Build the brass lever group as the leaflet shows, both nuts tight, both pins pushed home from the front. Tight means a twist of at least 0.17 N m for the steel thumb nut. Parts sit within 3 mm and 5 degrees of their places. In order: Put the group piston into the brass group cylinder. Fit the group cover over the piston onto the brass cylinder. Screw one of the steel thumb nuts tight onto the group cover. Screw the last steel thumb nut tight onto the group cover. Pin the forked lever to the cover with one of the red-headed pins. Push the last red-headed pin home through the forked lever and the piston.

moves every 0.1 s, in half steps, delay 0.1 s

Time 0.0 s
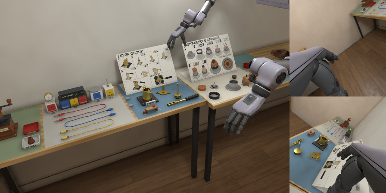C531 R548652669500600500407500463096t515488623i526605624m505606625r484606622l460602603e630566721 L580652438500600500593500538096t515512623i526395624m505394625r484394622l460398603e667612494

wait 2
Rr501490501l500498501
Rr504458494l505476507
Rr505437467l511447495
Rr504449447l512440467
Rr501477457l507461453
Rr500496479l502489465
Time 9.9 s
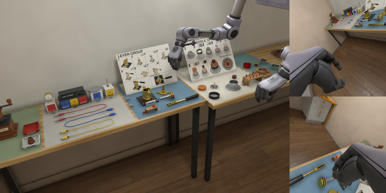C531 R538667610500600500437500423000t515539623i521551625m505549624r489541560l473539555e630625648 L625661490500600500600500502014t515474624i522434626m505456574r489460566l473462559e727615515

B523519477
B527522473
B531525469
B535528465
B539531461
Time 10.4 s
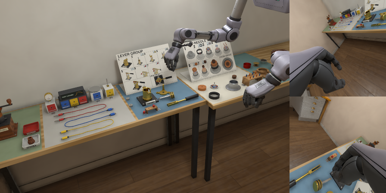C531 R532667608500600500429500429000t515539623i521551625m505549624r489541560l473539555e627625637 L606661480500600500600500492014t515474624i522434626m505456574r489460566l473462559e711615497

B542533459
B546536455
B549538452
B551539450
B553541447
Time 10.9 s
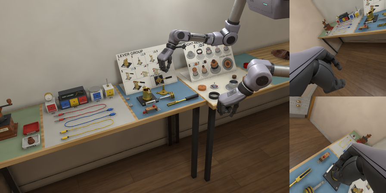C531 R520667605500600500419500442000t515539623i521551625m505549624r489541560l473539555e619625620 L572661467500600500597500476014t515474624i522434626m505456574r489460566l473462559e680615468

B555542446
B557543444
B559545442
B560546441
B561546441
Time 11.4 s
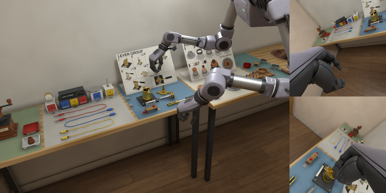C531 R505667606500600500409500459000t515539623i521551625m505549624r489541560l473539555e605625600 L528661460500600500590500456014t515474624i522434626m505456574r489460566l473462559e634615439

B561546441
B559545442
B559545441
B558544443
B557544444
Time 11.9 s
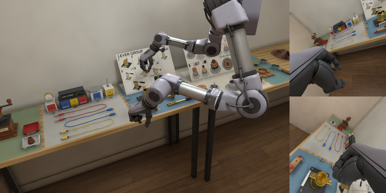C531 R489667610500600500402500480000t515539623i521551625m505549624r489541560l473539555e586625582 L480661462500600500578500438014t515474624i522434626m505456574r489460566l473462559e579615418

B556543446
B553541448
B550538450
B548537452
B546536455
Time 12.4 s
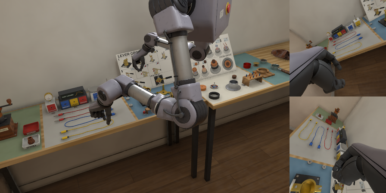C531 R477667616500600500400500500000t515539623i521551625m505549624r489541560l473539555e566625570 L439661473500600500564500423014t515474624i522434626m505456574r489460566l473462559e526615411

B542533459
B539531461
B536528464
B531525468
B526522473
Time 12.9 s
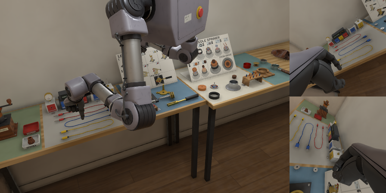C531 R467667622500600500401500515000t515539623i521551625m505549624r489541560l473539555e549625563 L409661486500600500553500415014t515474624i522434626m505456574r489460566l473462559e485615412

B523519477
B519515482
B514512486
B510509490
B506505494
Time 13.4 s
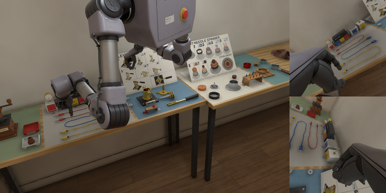C531 R464667626500600500402500522000t515539623i521551625m505549624r489541560l473539555e539625561 L396661495500600500546500411014t515474624i522434626m505456574r489460566l473462559e464615415

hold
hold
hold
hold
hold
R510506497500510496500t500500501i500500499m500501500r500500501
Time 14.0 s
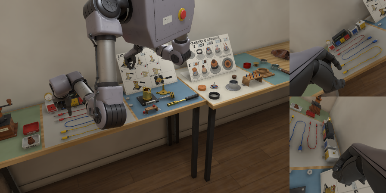C531 R464667626500600500403500522000t515539623i521551625m505549624r489541560l473539555e538625560 L394661495500600500546500411014t515474624i522434626m505456574r489460566l473462559e461615416

R521516493501520488500t500495501i501507501m500508501r500500503l500499502
R535526486501532481500t500488501i501514501m500517501r500499505l500499504
R545534483502542474500t500486501i502517501m500516501r500499505
R558544481503554467500t500490500m500513500
R569552477502564461500m500506500l500500501
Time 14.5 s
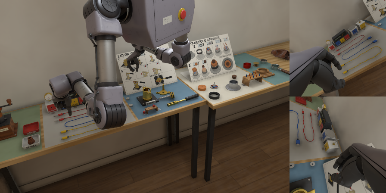C531 R471672624513599499411512543019t515529624i522563626m505563625r489540565l473538558e537626552 L394661495500600500546500411014t515474624i522434626m505456574r489460566l473462559e461615416

R579558474506570456500
R585562473512570458500
R590564469523560463500
R596566468534550466500
R591566466540540470500
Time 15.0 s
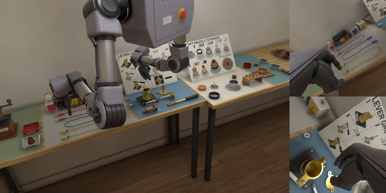C531 R493687617543590491459529586030t515525624i522569626m505569625r489540566l473538559e533627539 L394661496500600500546500411014t515474624i522434626m505456574r489460566l473462559e461615416

R587564468542534473500
R574554472536526479500
R560546480529520482500
R537540489517512489500
R515534494506504495500
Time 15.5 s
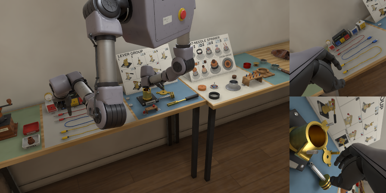C531 R515702610561579504490503599030t515525624i522569626m505569625r489540566l473538559e538626531 L394661495500600500546500411014t515474624i522434626m505456574r489460566l473462559e461615416

R504520498
R500508500
hold
hold
R498516501500502500500
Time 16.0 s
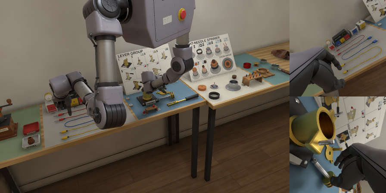C531 R517706610563578505492500600030t515525624i522569626m505569625r489540566l473538559e537626533 L394661495500600500546500411014t515474624i522434626m505456574r489460566l473462559e461615416

R499532503t500502500i500497499m500499500
R499540503t500505500i499494499m500495500
R501544502
R500540500t500504500i500496500m500495500
R500532500t500504500i500497500m500495500
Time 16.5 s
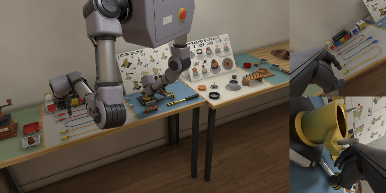C531 R517714610563577504493500600022t515528624i522564625m505565625r489540566l473538559e533627538 L394661495500600500546500411014t515474624i522434626m505456574r489460566l473462559e461615416

R500518500i500497500m500495500
Rt500503500i500496500m500495500
Rt500504500m500495500
Rt500504500i500496500m500495500
Rt500499500i500496500m500500499
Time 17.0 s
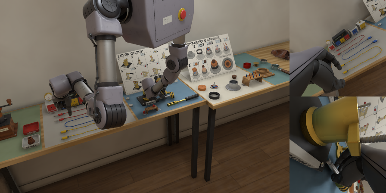C531 R517719610563578504493500600012t515532624i522559625m505559626r489540566l473538559e531627540 L394661495500600500546500411014t515474624i522434626m505456574r489460566l473462559e461615416

Ri500498500m500501499
Rt501513496i500496498m500493497r500500499l500500499
Rt503527490i499491496m500487495r500500497l500500497
Rt504534485i499486494m500484493
Rm500484492r500500497
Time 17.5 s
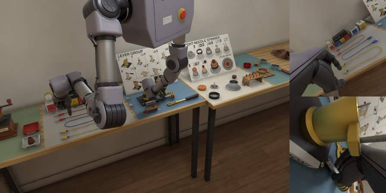C531 R517719610563578504493500600008t515534624i521557625m505557625r489540565l473538558e531627540 L394661495500600500546500411014t515474624i522434626m505456574r489460566l473462559e461615416

Rt504531486r500500497l500500498
Rt504530486l500500498
R500500500501500502500i499485494r500500497l500500498
R502494499500500513500r500501497l500501498
R504488500501500527500
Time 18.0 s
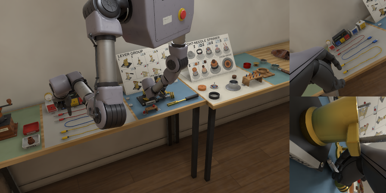C531 R517719610563578504493500600007t515535624i521558625m505557625r489540561l473538555e531627540 L394661495500600500546500411014t515474624i522434626m505456574r489460566l473462559e461615416

R506482499498498535500r500501498l500501498
R506480499499496537500
R508478498498494539500r500501498l500501498
R510480497497494538500
R511480499497494538500
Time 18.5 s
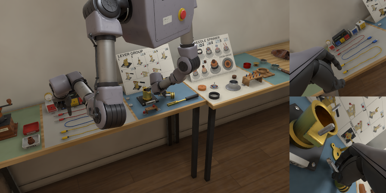C531 R517715610537593504491499600007t515535624i521558625m505557625r488541557l472539552e547626532 L394661495500600500546500411014t515474624i522434626m505456574r489460566l473462559e461615416

R511480499497492538500
R511480499497492538500m500484491r500501499
R512482498497490538500
R512484498497490538500
R515486499495488537500
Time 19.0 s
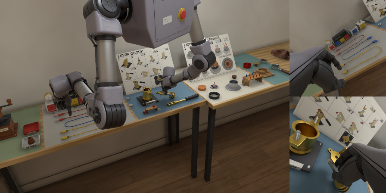C531 R519710609503600503484498599007t515535624i521558625m505557625r488543556l472540551e565621528 L394661495500600500546500411014t515474624i522434626m505456574r489460566l473462559e461615416

R515488499494488535500
R516490501493486533500
R513494500492486531500t503529487
R513494502493488526500
R513496502494490523500
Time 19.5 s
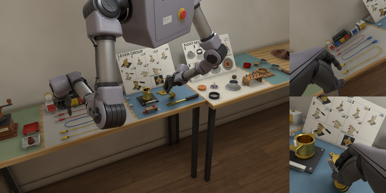C531 R522707609472596495473497596007t515535624i521558625m505557625r488543555l472540551e578616532 L394661495500600500546500411014t515474624i522434626m505456574r489460566l473462559e461615416

R512498501493492522500
R510500502493492517500
R507500501494490514500
R509502500494490514500
R509502500494492514500
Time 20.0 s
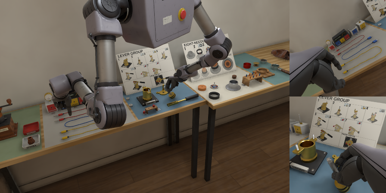C531 R524706609456589487465496594007t516535624i521558625m505556625r488543555l472540551e586611540 L394661495500600500546500411014t515474624i522434626m505456574r489460566l473462559e461615416

R508502498492492511500
R506502499492492511500
R504504500492492511500
R505502502493492513500
R508504503490488519500
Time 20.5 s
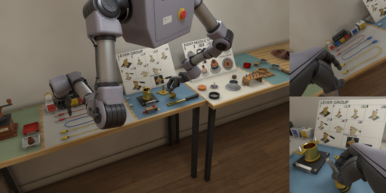C531 R525706609447582480459497591007t516535624i521558625m505556624r488543555l472540551e591606554 L394661495500600500546500411014t515474624i522434626m505456574r489460566l473462559e461615416

R513506507486482525500
R515506510485480528500
R513508507484480529500t501529487i499484493
R508510503485482524500
R504508500491488516500
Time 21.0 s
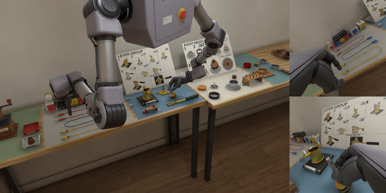C531 R528706611435567463447496585007t517535624i521558625m505555624r488543555l472540551e583609567 L395661495500600500546500411014t515474624i522434626m505456574r489460566l473462559e461615416

R505512502493490508500
R504510500493490508500
R496506493493494508500e408506566
R488504486t499528489i499485494m500487494e448502534
R493504488t499514495i499493497m500494497e488502504
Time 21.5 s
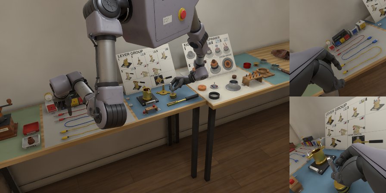C531 R530706612432557454441494581007t517535624i521558625m505555624r488543555l472540551e563612582 L394661496500600500546501411014t515474624i522434626m505456574r489460566l473462559e461615416

R497504490497498499500t501500500i500499500m500499500e506502490
Rt501500500i500501500m500501500e508504489
Rt500500499i500501500
Rt499501499i500501500m500501500
Rt499500500i500502500m500502500
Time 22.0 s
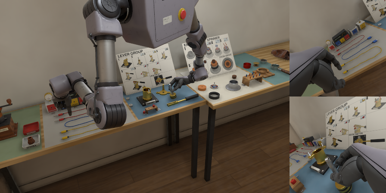C531 R530707611432556453440495580011t518532625i522559625m505556624r488543555l472540551e563612582 L394661495500600500546500411014t515474624i522434626m505456574r489460566l473462559e461615416

Rt499496500i500505500m500506500r500500501l500500501
Rt499492500i501509500m500511500r500499505l500499504
R504502503502500495500t499491500i501509500m500511501r500499506e530500480
R502496504504500491500t499494500r500499505l500499505e576494446
R501488497508498489500r500499505l500499504
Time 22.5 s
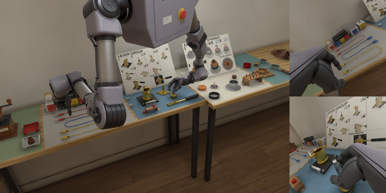C531 R529707611433557453440496580027t516526624i522567625m505567624r488542559l473539554e565612580 L394661495500600500546500411014t515474624i522434626m505456574r489460566l473462559e461615416

R497484495510498488500r500499504l500499504
R496482497514500484500m500501500r500499504
R496480497517500477500
R497476495520498474500
R494474497520498474500
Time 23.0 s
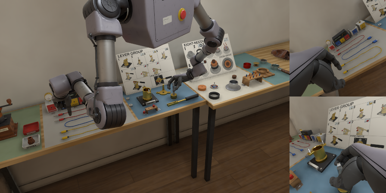C531 R530704610443571459438497579033t516523624i523570625m505570625r489540566l473538559e586606568 L394661495500600500546500411014t515474624i522434626m505456574r489460566l473462559e461615416

R494476497520498474500
R495478498519498476500
R495478498519498476500
R495480498518498479500
R495482498517498480500
